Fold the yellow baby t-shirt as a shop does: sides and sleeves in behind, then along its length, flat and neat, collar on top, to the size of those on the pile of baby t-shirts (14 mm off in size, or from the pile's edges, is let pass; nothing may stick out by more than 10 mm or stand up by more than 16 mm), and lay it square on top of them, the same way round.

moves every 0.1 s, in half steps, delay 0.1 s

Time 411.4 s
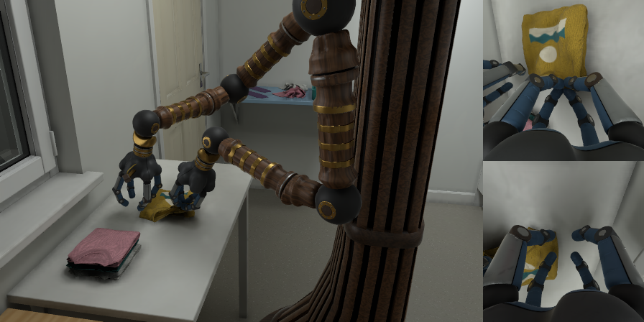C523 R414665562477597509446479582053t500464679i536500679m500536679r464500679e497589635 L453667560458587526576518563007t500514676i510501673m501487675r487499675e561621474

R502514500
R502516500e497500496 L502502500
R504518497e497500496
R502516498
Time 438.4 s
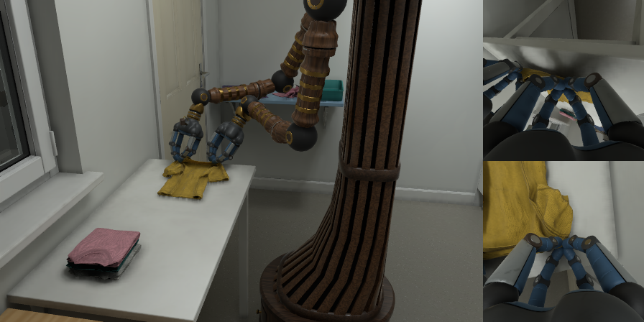C523 R434673673467584458447520582007t500484678i510499676m500511677r488500677e551605747 L472672666445577466570564532006t500513676i508501673m501488675r488499675e555621595

L502502502
R502500500
hold
hold
R500498500504500499500 L500498498506500499500
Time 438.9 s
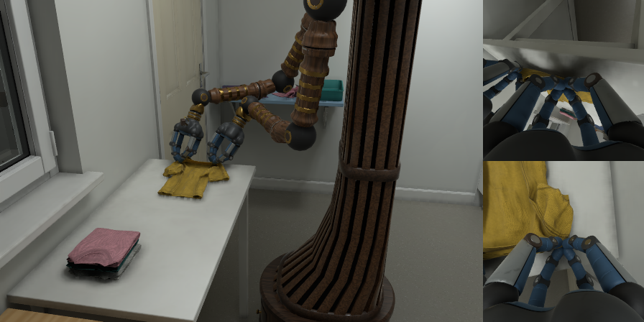C523 R434673674467584458446520582007t500484678i510499676m500511677r488500677e552605747 L473673667445576466570564531006t500513676i508501673m501488675r488499675e554621596

R498498500512500498500t500502499i498501499m500498498r503500499 L500498498512500498500t500495497i497499498m499508496r508501495
R498496500520500497500t500496500i507501501m500507500r494500501 L500498498519500495500t500504500i508499503m499497501r497501500
R498496498526500496500t500497501i508501502m500508502r493500502 L498496498525500494500t500507502i513499506m499491504r492501503
R495494497530500495500t500491501i513501502m500512502r487500502e445474499 L497494496530500495500t500512502i517499506m499485504r486501504
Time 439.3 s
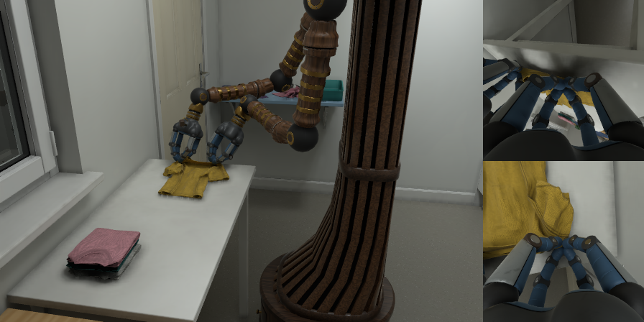C523 R434674675468588464447515583010t500483678i512499676m500513677r487500677e549604747 L472673667447580472571560537008t500515677i509501673m501487675r487499675e556621593

R497494496531500493500t500497501i507500502m500506502r494500501 L497494496532500495500t500507502i509499504m499492503r491500503
R497494496531500493500t500493501i509500501m500509501r492500501 L497494496532500495500t500508501i509500501m499491501r491500501
R497494496531500493500t500494500i507500500m500507500r494500500 L497494494532500495500i506500500m500495500
R497494496532500495500t500495500 L497496494531502493500
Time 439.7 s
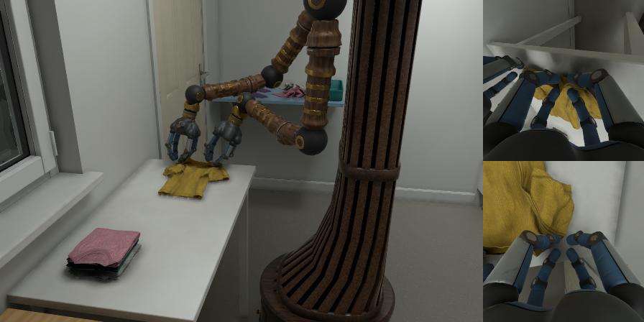C523 R433673675473595485447498585027t500476679i523500679m500523679r477500679e537599746 L471672668451586491573547549031t500526679i524500679m500475679r475500679e563622587

R499494494530500495500i503500500e440474477 L499496492530502495500
R499494494520500497500 L499494494520500497500
hold
hold
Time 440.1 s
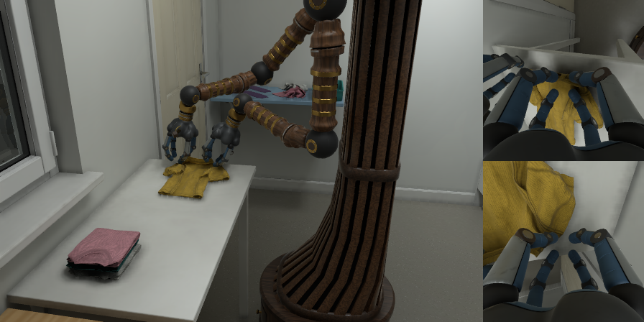C523 R432672675476597504446483583037t500471679i528500678m500528679r472500679e526594742 L471671667454588509575533557038t500529679i529500679m500471679r471500679e570622582

hold
hold
L502500500
L502500500
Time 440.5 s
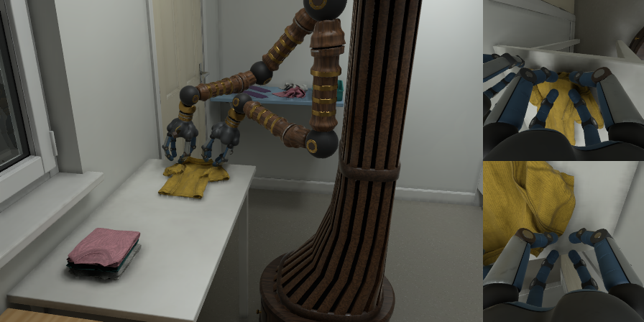C523 R432672675476597505446483583037t500471679i529500678m500529679r472500679e526594742 L471671667454588509575533557038t500529679i529500679m500471679r471500679e570622582

L502500500
hold
hold
R510500496503500491500 L490500502504500499500
R517502495505500483500 L478500503508500499500
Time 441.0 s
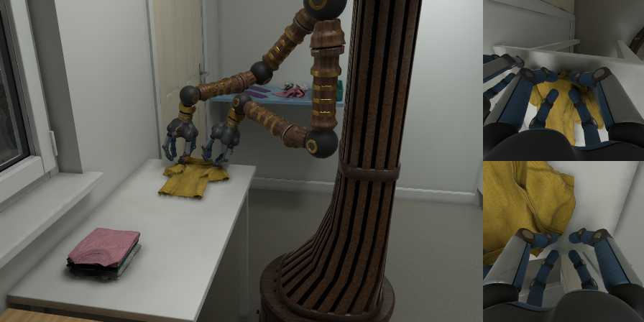C523 R432672675476597505446483583037t500471679i529500678m500529679r472500679e526594742 L471672668454588509575533557038t500529679i529500679m500471679r471500679e570622582

R518506497505502483500 L472500504508500499500
R518508501506502485500 L475502506510500498500
R517504505508500489500 L481500511510500500500
R514500512509500493500 L493500517510500498500
